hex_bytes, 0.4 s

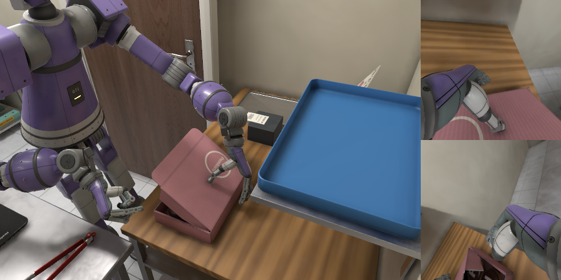R -221 670 563, 92 39 7, -8 36 -93, 0, tips 22 45 81, 18 45 124, 6 44 75, -10 40 68. L 16 727 675, -57 73 -38, -82 -44 38, 96, tips 15 8 122, 21 -106 124, 4 -106 125, -13 -107 121. Base. Camera 818, -3 62 79, 100 4 0

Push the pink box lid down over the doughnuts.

7CD7BA7DD7FE7AE76DFFF8008008007F481780B8008008008008008007E181A8367E97F480E00080980D7FF800800800800800800800800800800800800
